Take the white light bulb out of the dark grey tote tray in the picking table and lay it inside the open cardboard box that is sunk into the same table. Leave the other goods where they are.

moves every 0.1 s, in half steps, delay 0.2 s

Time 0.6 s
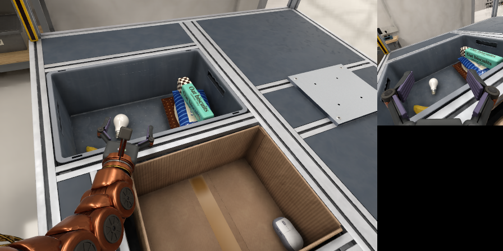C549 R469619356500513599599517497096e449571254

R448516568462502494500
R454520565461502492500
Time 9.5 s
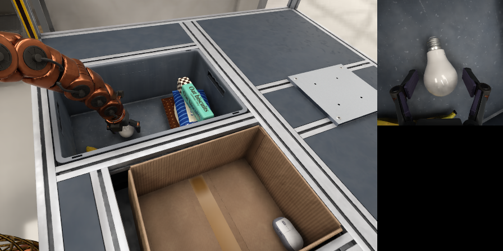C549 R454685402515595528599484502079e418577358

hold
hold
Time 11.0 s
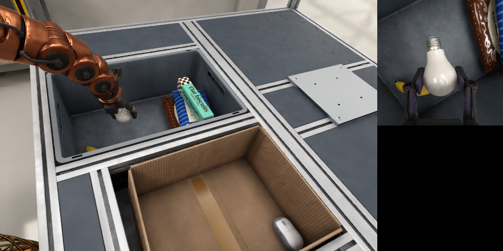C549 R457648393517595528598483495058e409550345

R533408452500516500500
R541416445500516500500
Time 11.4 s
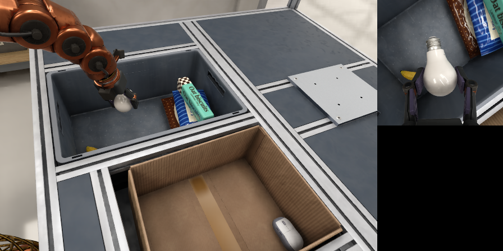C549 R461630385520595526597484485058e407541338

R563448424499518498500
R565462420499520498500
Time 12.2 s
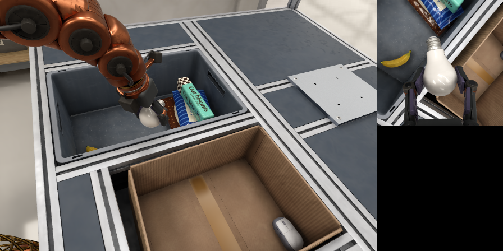C549 R489612351526595519589484458058e423531316

R570518420501516497500
R569530423499516498500
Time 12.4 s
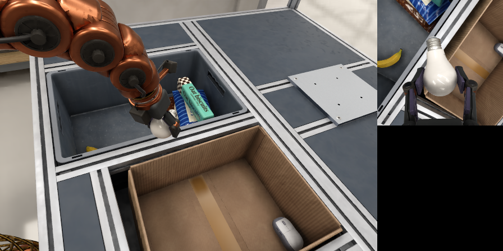C549 R497612343528595517586484452058e429532312

R569540427499516498500
R564556435499516498500
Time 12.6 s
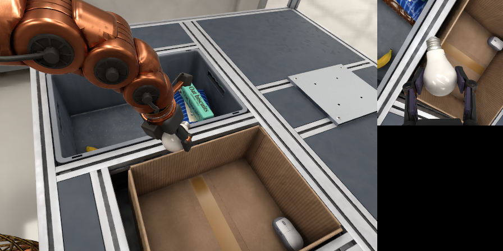C549 R503613337529594517584484449058e432533309

R557568443501514497500
R547584458501512497500
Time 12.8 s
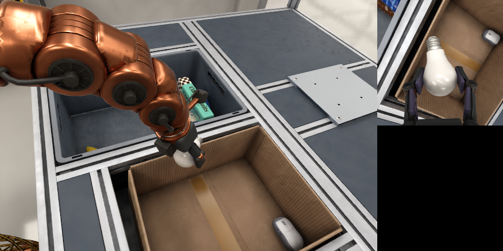C549 R513619327530595514580483443058e442538304

R539590467501510497500
R527590483499506498500
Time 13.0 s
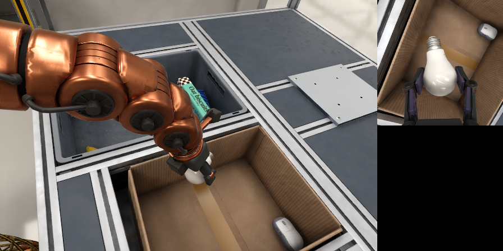C549 R518627321530595513577484439058e448543301

R516586491
R509566500
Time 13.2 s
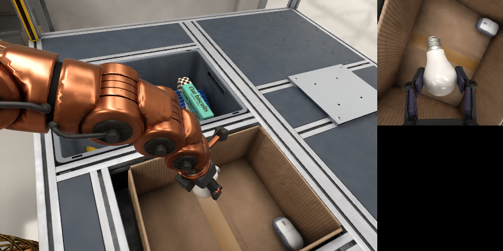C549 R522634319531594512575484436058e451546301

R501550502
R499528503
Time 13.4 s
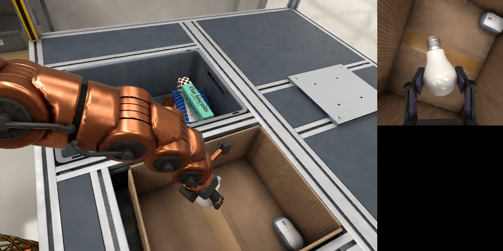C549 R524645317531594511575483436058e456553301

hold
hold
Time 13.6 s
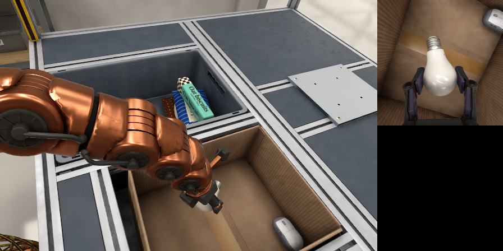C549 R524649318531594511575483436058e457555302

hold
R509520504
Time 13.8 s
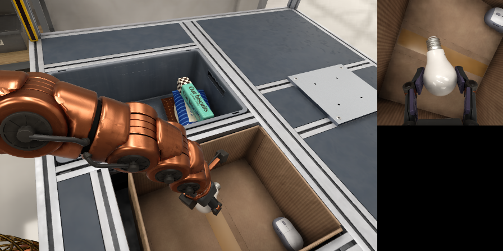C549 R524650318532594511575483436058e456555302

R518540508
R523554508
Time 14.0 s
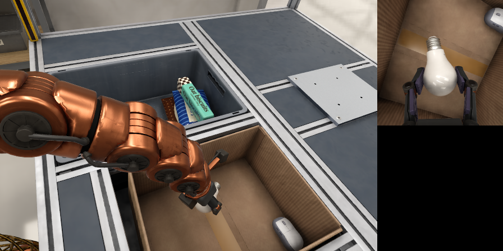C549 R525651318531594511575483436058e458557302

R520558507
R517560506
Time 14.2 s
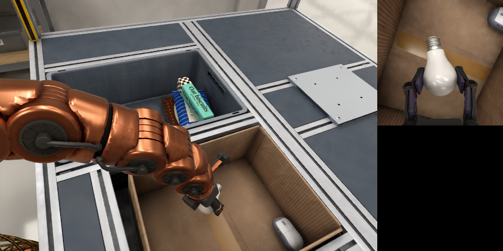C549 R528657319531594511575483436058e461561303

R514552504
R508538502
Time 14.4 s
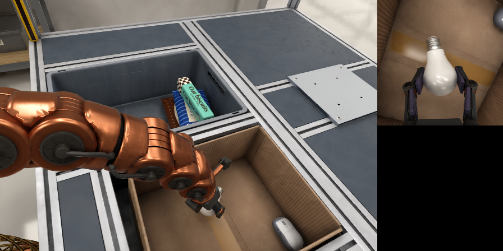C549 R529664320530595511575483436058e464567303

R505530502
R501522502
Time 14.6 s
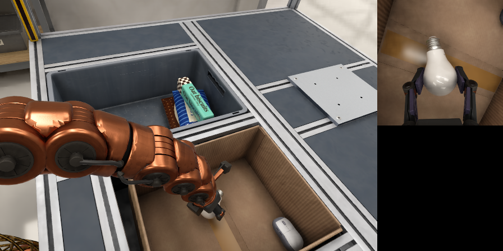C549 R530667320531594511575483436058e465569303

R500514500
hold
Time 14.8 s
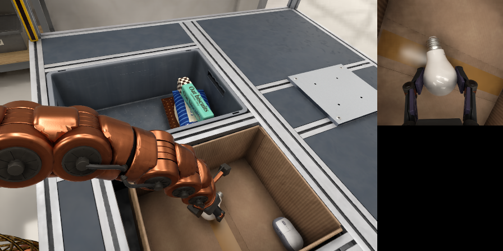C549 R531671320531594511575483436058e467572303

hold
hold
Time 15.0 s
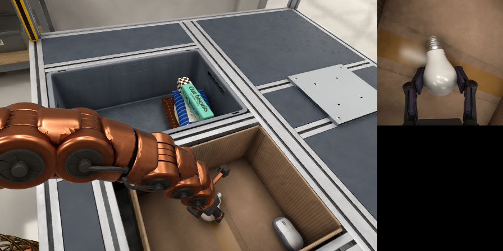C549 R531671320532594511575483436058e467572303

R502504499
R500508500
R500500500
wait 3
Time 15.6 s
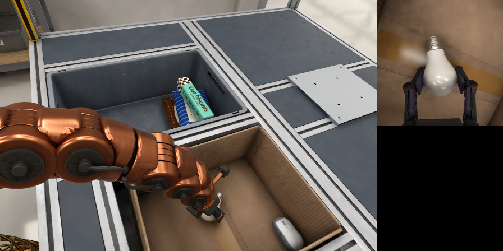C549 R531671320531594511575483436058e467572303

hold
hold
R500500500500500500538
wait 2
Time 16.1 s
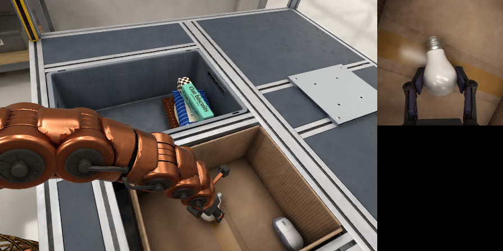C549 R531671320531594511575483436058e467572303

hold
hold
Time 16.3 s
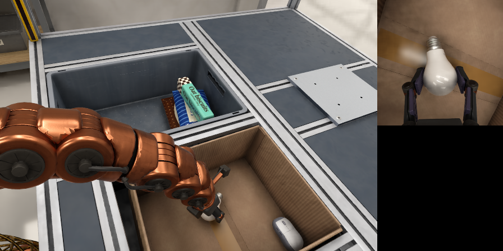C549 R531671320531594511575483436065e467572303

hold
hold
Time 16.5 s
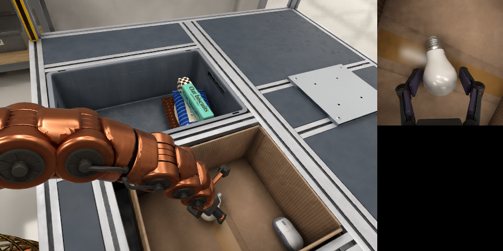C549 R531671320531594511575483436081e467572303

hold
R500498500
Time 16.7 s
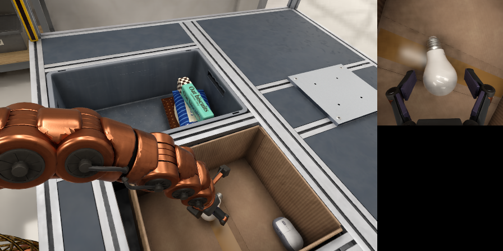C549 R531671320531594511575483436094e467572303

R496488497
R491472496
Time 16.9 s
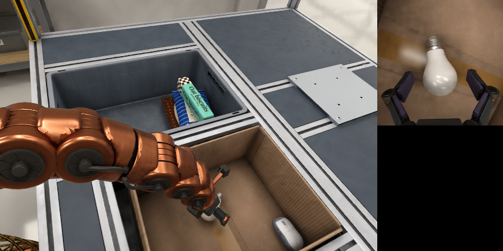C549 R531671320531594511575483436096e467572303

R483450494
R477434492
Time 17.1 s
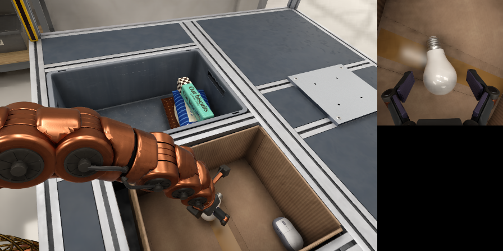C549 R530669320532594511575483436096e465570303

R472420490
R469412490
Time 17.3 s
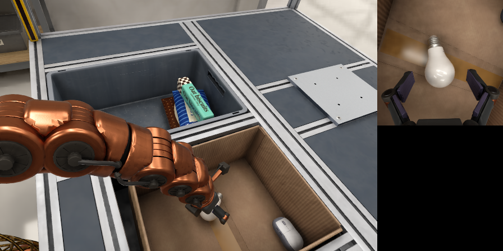C549 R528663319532594512575483436096e462564303

R469408490
R471404489
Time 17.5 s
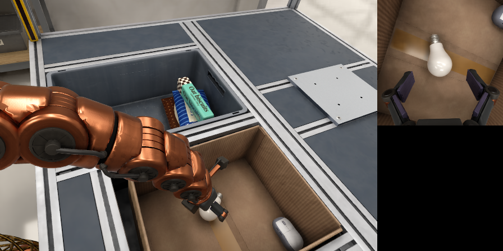C549 R525654318532594512575483436096e457556302

R471408489
R471410489
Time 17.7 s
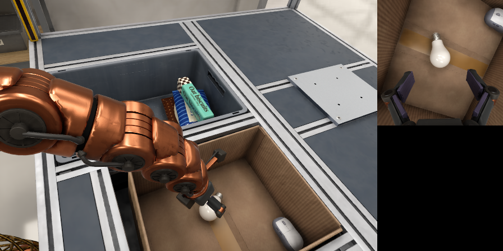C549 R523647318532594512575482436096e454552302

R474420490
R476430490
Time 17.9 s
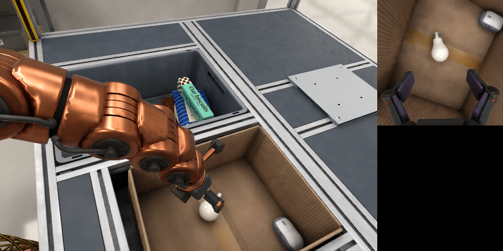C549 R519636316532594512575482436096e449545301

R483446491
R487462493
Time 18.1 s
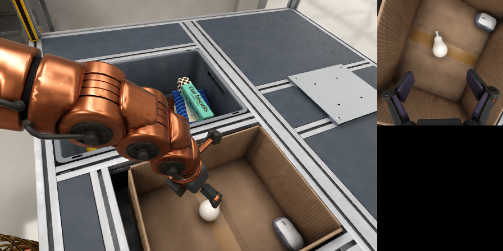C549 R516626315532594512575482436096e442538299

R494478497
hold
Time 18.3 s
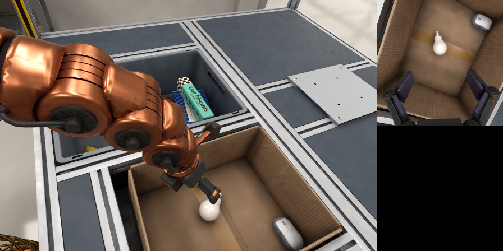C549 R514621314532594512575483436096e440535298

hold
hold
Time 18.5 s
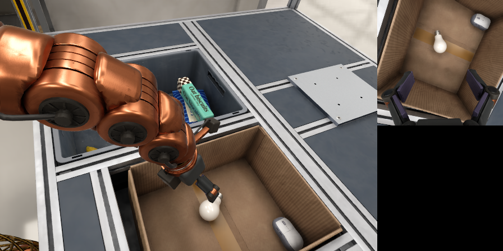C549 R513619314532594511575483436096e439535298

hold
hold
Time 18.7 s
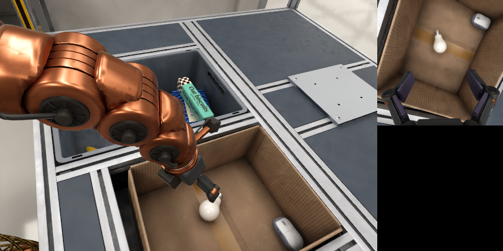C549 R513619314531594511575483436096e440535298

hold
hold
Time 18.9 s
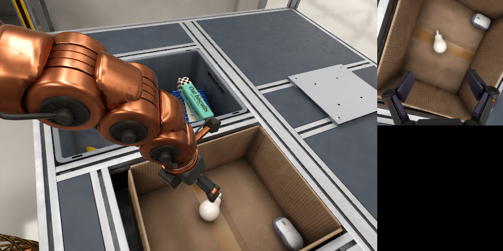C549 R513619314531594511575483436096e440535298

hold
hold
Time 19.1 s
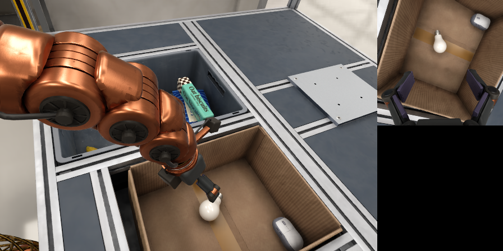C549 R513619314531594511575483436096e440535298

hold
hold
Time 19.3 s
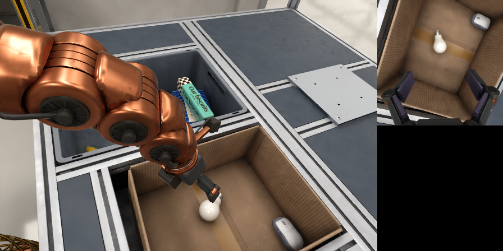C549 R513619314531594511575483436096e440535298

done
